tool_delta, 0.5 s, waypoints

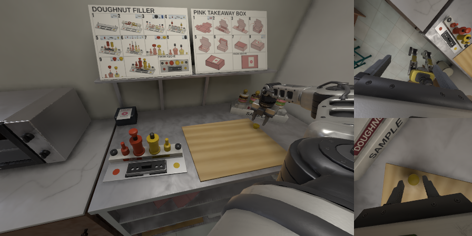R 481 422 552, 17 98 12, 60 0 -80, 49. L -335 18 21, 0 100 0, 79 0 61, 110. Base. Head -38 36. Camera 486, 0 59 81, 100 0 0

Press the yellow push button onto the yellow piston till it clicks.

R493500528500500500500 L500500500 B500500500 E500500
